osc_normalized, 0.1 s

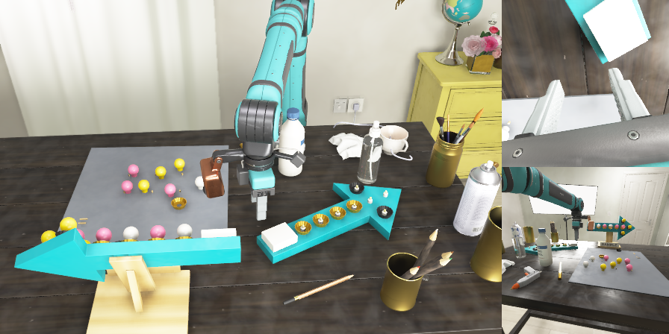R 757 105 96, 0 0 -100, 86 51 0, 51. Camera 1551 369 834, -75 -27 -60, -33 94 0

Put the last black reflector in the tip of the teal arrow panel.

[0.069, -0.131, -0.005, 0.000, 0.000, 0.000, 0.07]
